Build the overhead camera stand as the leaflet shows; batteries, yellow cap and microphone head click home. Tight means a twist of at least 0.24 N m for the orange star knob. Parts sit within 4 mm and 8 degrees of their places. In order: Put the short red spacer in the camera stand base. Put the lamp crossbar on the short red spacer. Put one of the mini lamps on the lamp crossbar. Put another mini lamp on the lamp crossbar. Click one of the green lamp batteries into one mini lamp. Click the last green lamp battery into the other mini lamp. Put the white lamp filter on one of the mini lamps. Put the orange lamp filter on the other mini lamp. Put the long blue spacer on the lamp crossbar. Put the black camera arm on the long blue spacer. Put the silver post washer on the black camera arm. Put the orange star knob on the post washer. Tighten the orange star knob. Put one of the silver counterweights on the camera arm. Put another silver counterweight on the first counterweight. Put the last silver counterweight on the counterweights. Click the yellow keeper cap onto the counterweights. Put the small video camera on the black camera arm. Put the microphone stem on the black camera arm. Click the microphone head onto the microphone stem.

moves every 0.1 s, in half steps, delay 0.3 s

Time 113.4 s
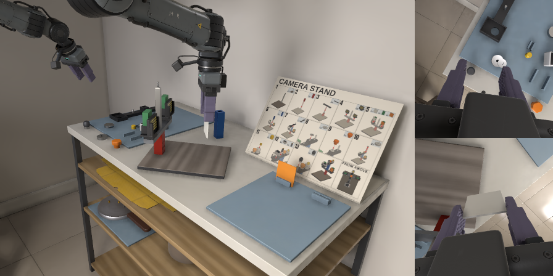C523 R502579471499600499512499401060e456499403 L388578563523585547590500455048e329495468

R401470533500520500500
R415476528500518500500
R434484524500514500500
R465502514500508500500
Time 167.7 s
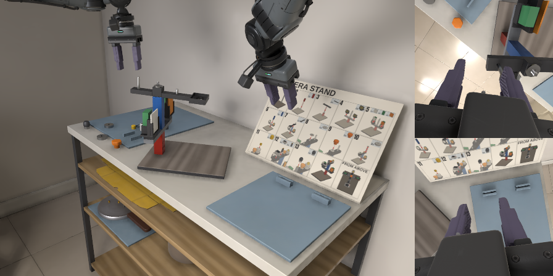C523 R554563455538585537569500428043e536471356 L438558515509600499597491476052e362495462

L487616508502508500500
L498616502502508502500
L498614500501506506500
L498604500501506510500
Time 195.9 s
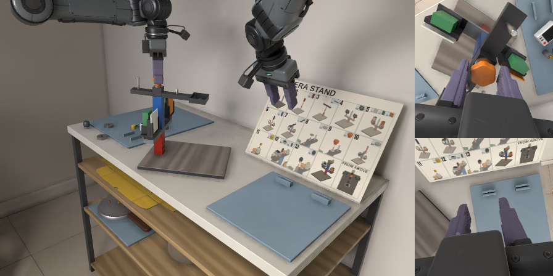C523 R554563455538585537569500428043e536471356 L465564505500600500475500597043e388510477

L500500500500398500500
L500500500500398500500
L500500500500398500500
L500500502500398500500
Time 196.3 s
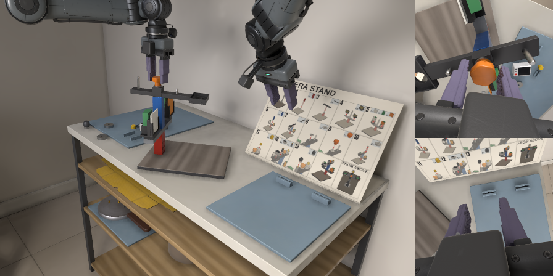C523 R554563455538585537569500428043e536471356 L465564505500600500420500560043e383510482

L500500500500398500500
L500500500500398500500
L500500500502398500500
L500500500502398500500
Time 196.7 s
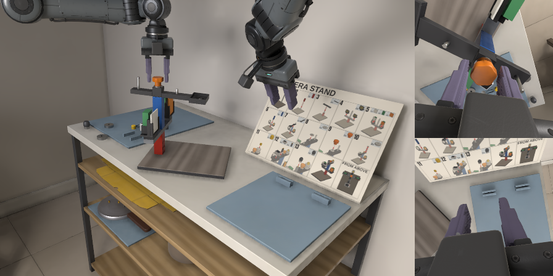C523 R554563455538585537569500428043e536471356 L465564505500600500403500476043e379510487

L500500500500396500500
L500500500500398500500
L500500500500398500500
L500500500500398500500
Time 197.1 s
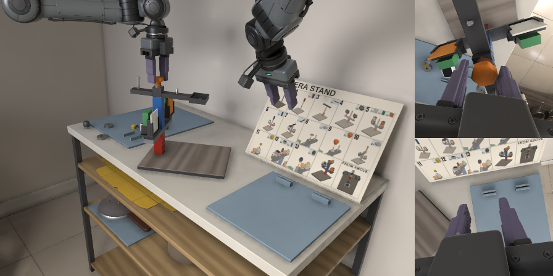C523 R554563455538585537569500428043e536471356 L465564505500600500448500414043e376510493

L500500500500398500500
L500500500500398500500
L500500500500398500500
L500500500500398500500
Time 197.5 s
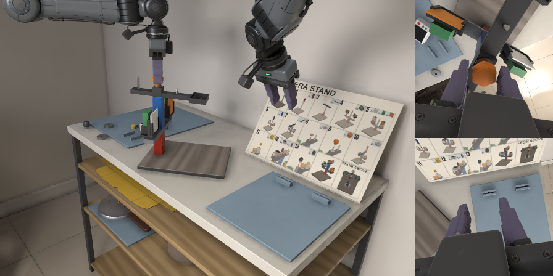C523 R554563455538585537569500428043e536471356 L465564505500600500524500403043e375510498

L500500500500400500500
L500500500500398500500
L500500500500398500500
L500500500500398500500
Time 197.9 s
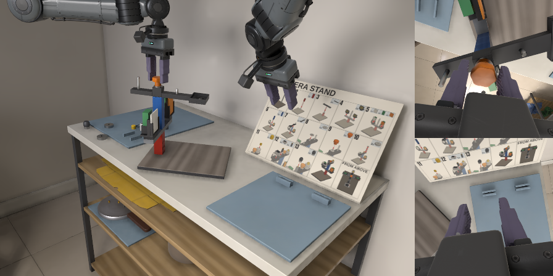C523 R554563455538585537569500428043e536471356 L465564505500600500586500448043e375510504

L500500500500398500500
L500500500500398500500
L500500500500398500500
L500500500500398500500
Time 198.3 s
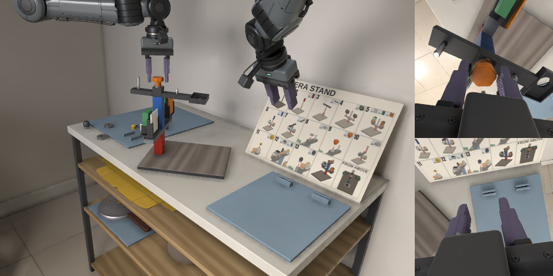C523 R554563455538585537569500428043e536471356 L465564505500600500597500524043e377510509

L500500500500398500500
L500500500500402500487
L500500500500420502500
L500500500500442502500
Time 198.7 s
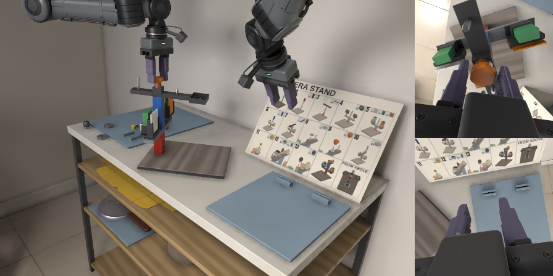C523 R554563455538585537569500428043e536471356 L465564505500600500552500586043e379510514

L500500500500470500500
L500500502500494500500
L500500502500520500500
L500500502500542500494
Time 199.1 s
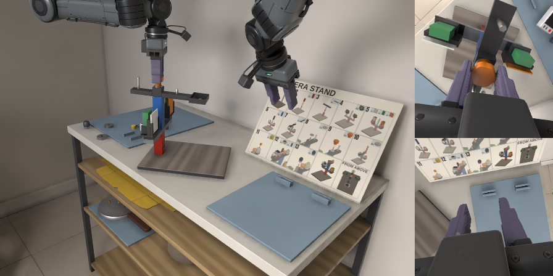C523 R554563455538585537569500428043e536471356 L465564505500600500500500600035e383510519

L500500502500544500500
L500500502500538500500
L500500502500536500500
L500500502500536498500
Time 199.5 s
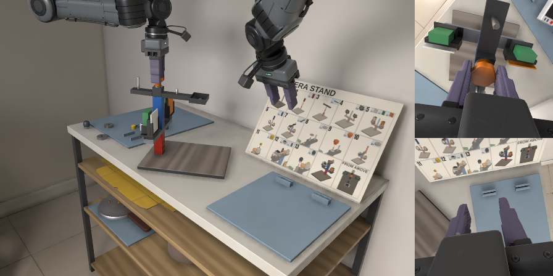C523 R554563455538585537569500428043e536471356 L465564505500600500518500598035e382510518

L500500502500536498500
L500500502500538500500
L500500502502562500500
L500500502502590500500
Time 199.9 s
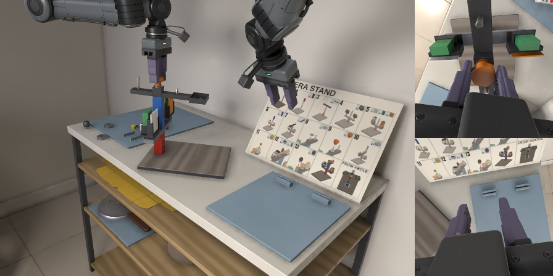C523 R554563455538585537569500428043e536471356 L465564505500600499544500590035e380510516

L500500500500602500500
L500500500500604500500
L500500500500602500500
L500500500500602500500
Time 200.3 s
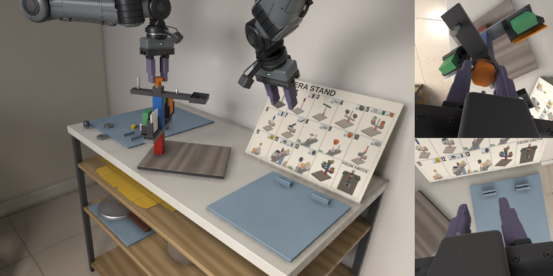C523 R554563455538585537569500428043e536471356 L465564505500600500578500562034e378510513

L500500500500602500500
L500500500500602500500
L500500500500602500500
L500500500500602500500
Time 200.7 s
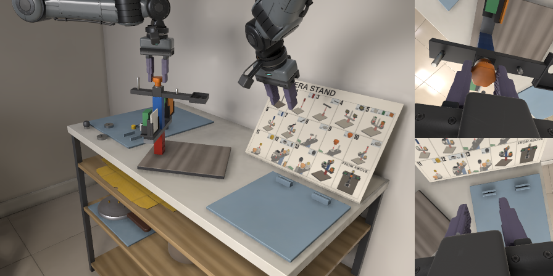C523 R554563455538585537569500428043e536471356 L465564505500600500599500488034e376510508

L500500500500602500500
L498500500498602500500
L498500500498602500500
L498500502500604500500
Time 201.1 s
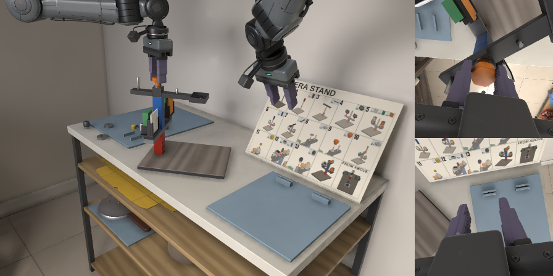C523 R554563455538585537569500428043e536471356 L465564505500600500554500416034e375510502

L498500502500602500500
L498500502500602500500
L498500502500602500500
L498500502500602502500
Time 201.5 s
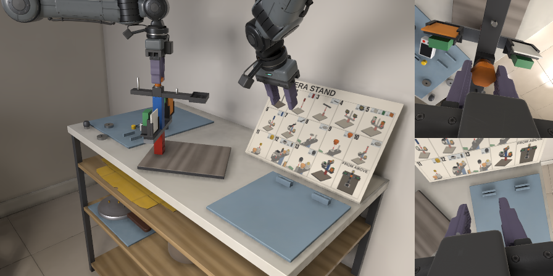C523 R555563455538585537569500428043e536471356 L465564505500600500478500402034e375510497

L498500502500602502500
L498500502500602500500
L498500502500602500500
L500500502500602500500
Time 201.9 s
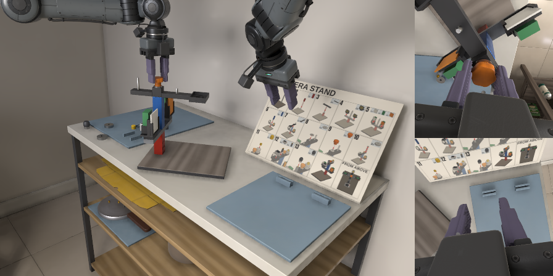C523 R554563455538585537569500428043e536471356 L465564505500600500416500446034e376510491

L500500502500602500500
L500500502500602500500
L500500502500602500500
L500500502502602500500
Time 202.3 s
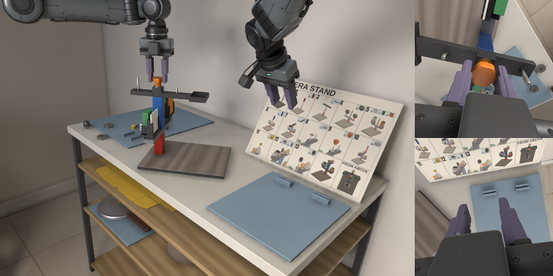C523 R554563455538585537569500428043e536471356 L465564505500600500402500522034e380510485

L500500502502602500500
L500500502500598500510
L500500502500582500508
L500500502500558500500
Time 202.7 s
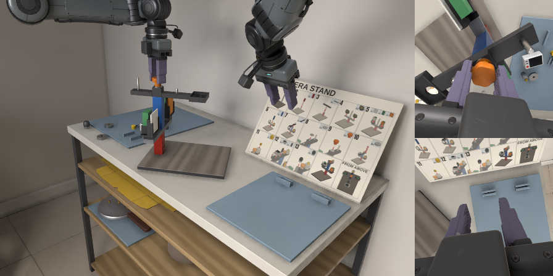C523 R554563455538585537569500428043e536471356 L465564505500600500438500578035e385510480

L500500502500530500500
L500500502500510500500
hold
hold
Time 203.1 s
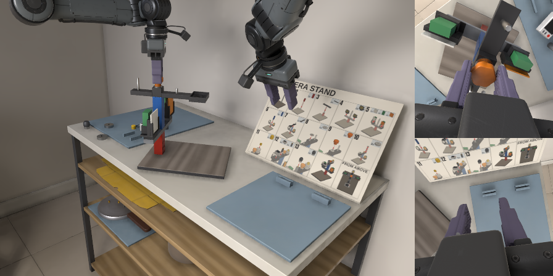C523 R554563455538585537569500428043e536471356 L465564505500600500494500600035e389510476

hold
hold
L500500500500478500500
L500500500500454500500
L500500500500430500500
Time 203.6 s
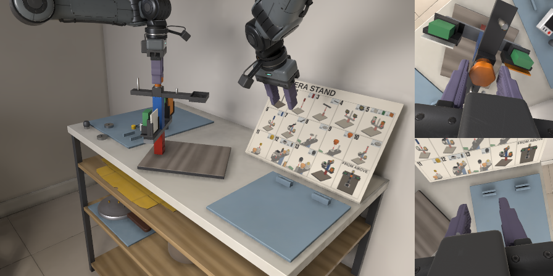C523 R554563455538585537569500428043e536471356 L465564505500600500499500600042e390510476

L500500500500410500500
L500500500500402500500
L500500500500402500500
L500500500500402500500
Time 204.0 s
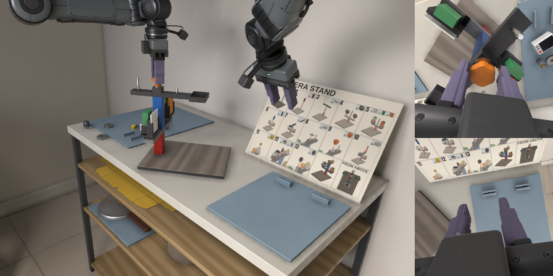C523 R554563455538585537569500428043e536471356 L465564505500600500458500591042e387510478

L500500500500400500500
L500500500500400500500
L500500500500402500500
L502500500500402500500
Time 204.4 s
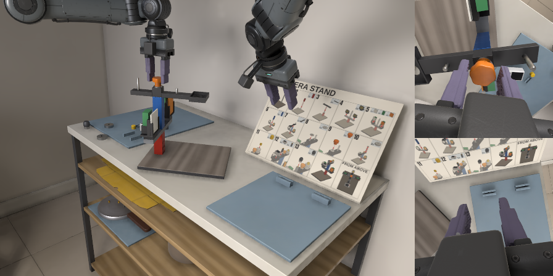C523 R554563455538585537569500428043e536471356 L465564505500600500407500538042e382510483

L502500500500400500500
L500500500500400500500
L498500500500402500500
L500500500500402500500
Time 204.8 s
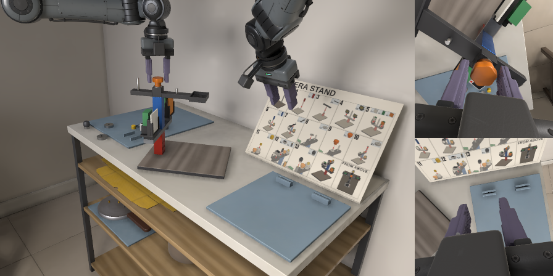C523 R554563455538585537569500428043e536471356 L465564505500600500407500463042e378510488

L500500500500402500500
L500500500500400500500
L500500500500400500500
L500500500500402500500
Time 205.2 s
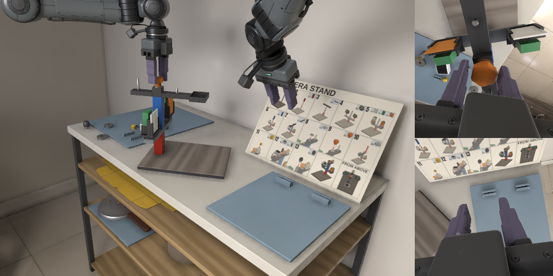C523 R554563455538585537569500428043e536471356 L465564505500600500458500409042e375510494

L500500500500402500500
L500500500500402500500
L500500500500404500460
L500500500500422500460
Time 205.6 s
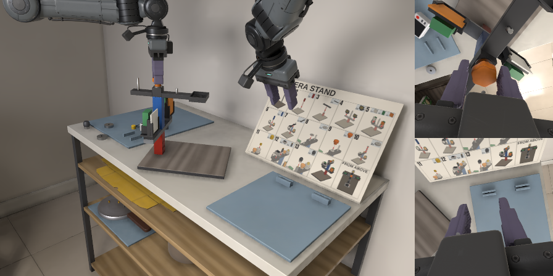C523 R554563455538585537569500428043e536471356 L465564505500600500523500403042e374510499

L500500500500444500460
L500500500500470500500
L500500500500494500490
L500500500500516500490
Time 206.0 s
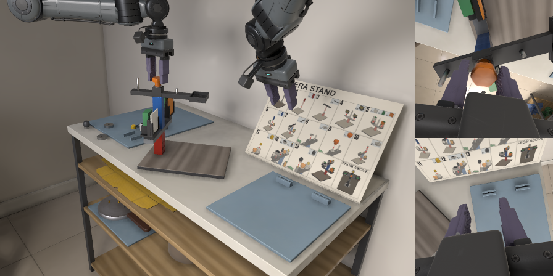C523 R554563455538585537569500428043e536471356 L465564505500600500583500444036e375510504

L500500500500536500490
L500500500500556500500
L498500500500572500500
L498500500500578500500
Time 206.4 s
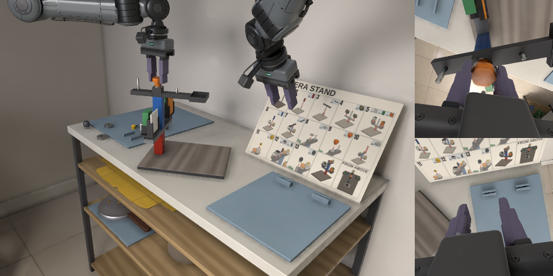C523 R554563455538585537569500428043e536471356 L465564505500600500583500444034e375510504

L498500500500580500500
L498500500500580500500
L498500502500580500500
L498500502500580500500
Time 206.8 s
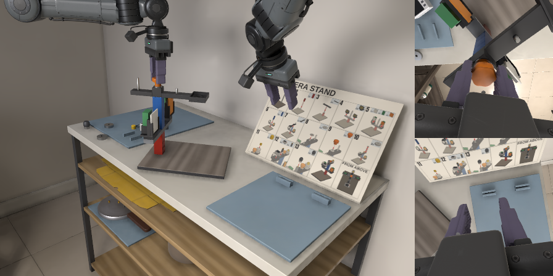C523 R555563455538585537569500428043e536471356 L465564505500600500549500413034e374510501

L498500502500580500500
L498500502500580500500
L498500502500580500500
L498500502500580500500
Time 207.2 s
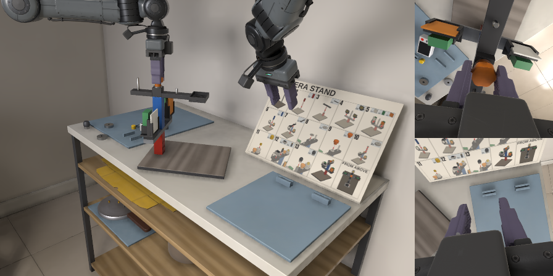C523 R555563455538585537569500428043e536471356 L465564505500600500491500400034e375510496

L498500502500580500500
L498500502500580500500
L498500502502580500500
L498500502502582500500
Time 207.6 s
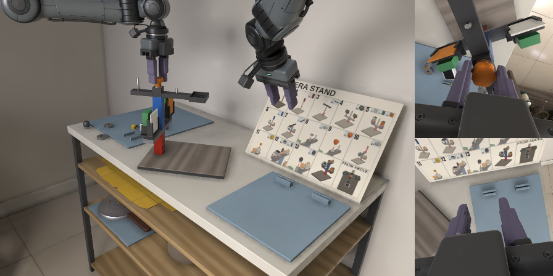C523 R555563455538585537569500428043e536471356 L465564505500600500431500427034e376510492

L498500502500580500500
L500500502500564500500
L500500502502546500500
L500500502502528500500
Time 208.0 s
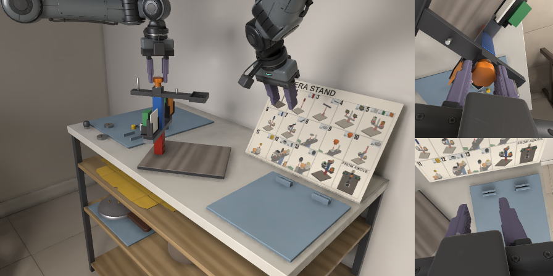C523 R555563455538585537569500428043e536471356 L465564505500600500402500478034e378510488

hold
hold
L500500500500516500500
L500500500500530500500
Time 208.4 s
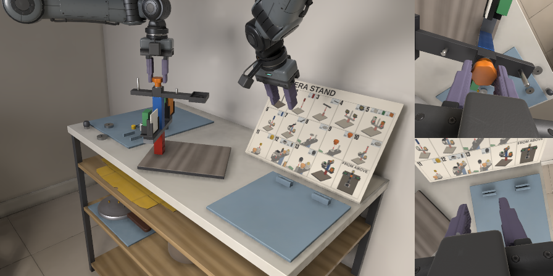C523 R554563455538585537569500428043e536471356 L465564505500600500400500506034e379510487

L500500498498544500500
L500500500500552500500
L500500500500538500500
L500500500500522500500
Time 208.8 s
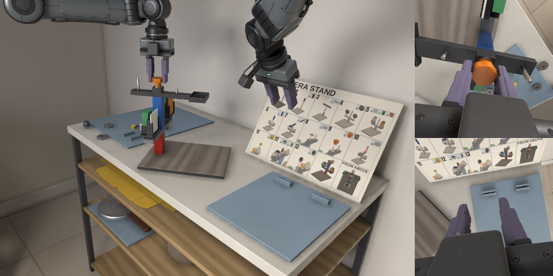C523 R554563455538585537569500428043e536471356 L465564505500600500402500520035e380510486

L500500500500514500500
L498500500500514500500
L500500500500514500500
L498500500500512500500
